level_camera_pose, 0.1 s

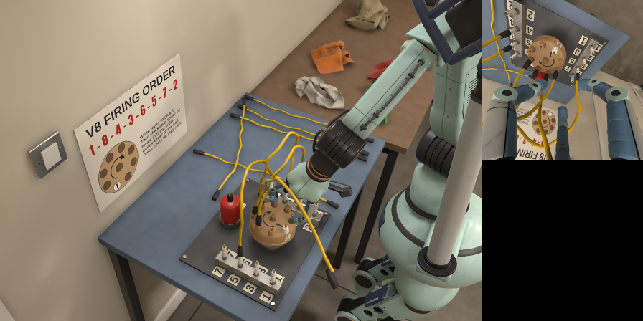R 123 812 709, -31 93 19, -61 -4 -79, 56, tips 0 -36 147, 32 19 147, -31 18 147. Base. Camera 1904, 1 69 73, 100 -1 0
R531703427469593519439496421056t500500500i500500500m500500500 B500500500

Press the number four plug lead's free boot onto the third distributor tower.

R538693427466593516439491421057m500501500
